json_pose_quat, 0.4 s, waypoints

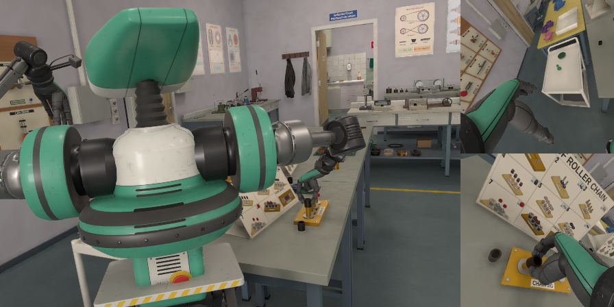R 499 -519 85, -1 2 -100, 75 66 1, 21, tips 15 29 124, 24 64 125, 6 65 125, -10 43 56, -22 41 51. L 387 279 487, 0 0 -100, -100 0 0, 96, tips 15 12 123, 21 -106 124, 4 -106 125, -13 -107 122, -28 -104 102. Base. Camera -728 -43 584, 96 -15 -22, -17 -98 -9
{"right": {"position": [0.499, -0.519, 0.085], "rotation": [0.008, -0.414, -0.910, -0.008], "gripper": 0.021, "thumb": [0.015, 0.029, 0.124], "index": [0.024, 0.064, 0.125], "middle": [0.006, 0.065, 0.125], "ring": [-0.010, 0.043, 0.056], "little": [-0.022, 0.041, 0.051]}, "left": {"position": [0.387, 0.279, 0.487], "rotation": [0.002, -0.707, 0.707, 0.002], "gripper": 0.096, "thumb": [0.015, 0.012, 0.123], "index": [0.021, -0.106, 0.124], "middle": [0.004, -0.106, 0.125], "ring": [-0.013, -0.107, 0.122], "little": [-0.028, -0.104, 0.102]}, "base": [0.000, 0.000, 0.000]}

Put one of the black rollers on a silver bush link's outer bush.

{"right": {"position": [0.499, -0.519, 0.068], "rotation": [0.008, -0.413, -0.910, -0.008], "gripper": 0.006, "thumb": [0.016, 0.041, 0.120], "index": [0.023, 0.058, 0.123], "middle": [0.006, 0.060, 0.123]}, "left": {"position": [0.386, 0.279, 0.487], "rotation": [0.000, -0.707, 0.707, 0.000]}}
